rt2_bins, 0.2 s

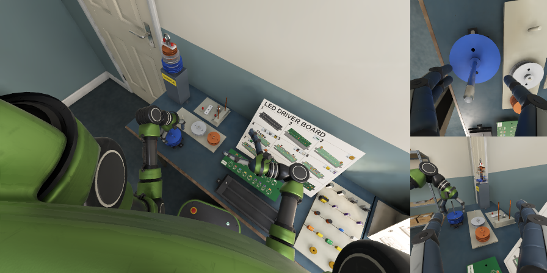R 418 -11 221, 53 85 0, 85 -53 0, 126, tips 0 -75 146, 12 74 147, -12 74 147. L 424 305 94, 1 1 -100, 86 -51 0, 92, tips 0 55 146, 12 -54 147, -12 -54 147. Camera 92 22 848, 43 15 -89, 33 -94 0

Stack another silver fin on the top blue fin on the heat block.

0 128 128 128 128 128 128 0 128 128 128 128 128 128 128 128 128 151 107 130 128 128 128 69 128 128 128 128 128 128 128 128 128
